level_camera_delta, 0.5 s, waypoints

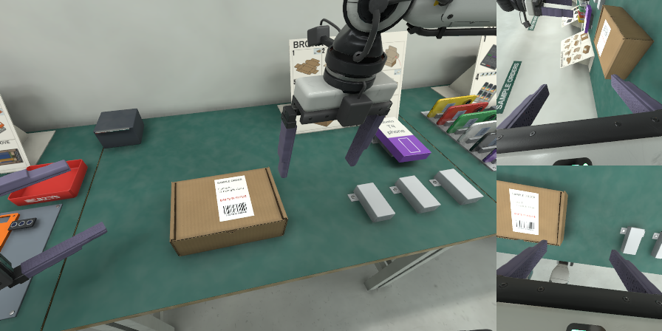R 133 310 286, 0 100 1, 98 0 21, 128. L -280 317 204, 72 13 68, 5 97 -24, 128. Base. Camera 518, 0 74 67, 100 0 0

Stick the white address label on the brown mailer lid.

done
